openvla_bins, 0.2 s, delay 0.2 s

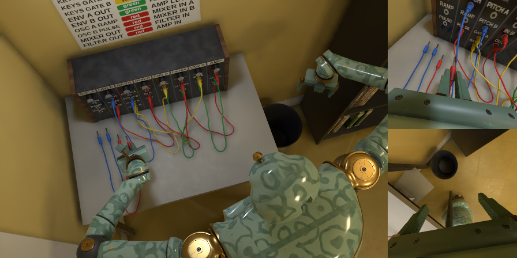R 476 -150 1427, 6 36 93, 97 20 -14, 110. L -244 70 1390, -29 -40 87, 90 -43 10, 12. Base. Camera 2227, -6 -36 -93

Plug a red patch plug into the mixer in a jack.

128 128 128 128 128 128 255 128 127 125 128 128 128 0 128 128 128
